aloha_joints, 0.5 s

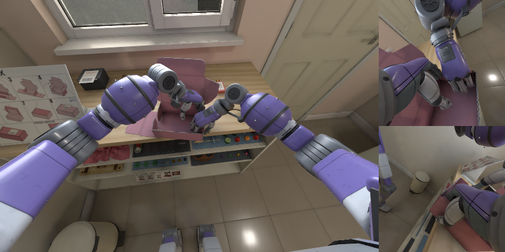R joints 51 35 -45 87 85 -75 -66, 433 -95 886, 0 7 -100, -10 99 7, 18, tips 15 30 125, 21 63 125, 4 64 125, -13 64 122. L joints 69 17 -61 85 60 -68 -12, 489 -58 950, -2 5 -100, -39 92 6, 69, tips 15 -5 125, 21 -89 126, 4 -89 126, -12 -89 121. Torso joints 506. Base. Head -6 54. Camera 113 -8 1391, 58 -6 -81, -10 -99 0
[1.206, 0.292, -1.069, 1.491, 1.054, -1.189, -0.201, 0.71, 0.015, -0.005, 0.125, 0.021, -0.089, 0.126, 0.004, -0.089, 0.126, -0.012, -0.089, 0.121, 0.895, 0.606, -0.786, 1.523, 1.484, -1.305, -1.155, 0.19, 0.015, 0.030, 0.125, 0.021, 0.063, 0.125, 0.004, 0.064, 0.125, -0.013, 0.064, 0.122, 0.506, 0.000, 0.000, 0.000, -0.105, 0.945]

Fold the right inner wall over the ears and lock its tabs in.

[1.214, 0.292, -1.064, 1.497, 1.059, -1.201, -0.195, 0.72, 0.015, -0.005, 0.125, 0.021, -0.089, 0.126, 0.004, -0.090, 0.126, -0.012, -0.089, 0.121, 0.894, 0.604, -0.786, 1.519, 1.484, -1.305, -1.157, 0.10, 0.015, 0.032, 0.125, 0.021, 0.059, 0.126, 0.004, 0.054, 0.125, -0.013, 0.054, 0.122, 0.506, 0.000, 0.000, 0.000, -0.104, 0.945]
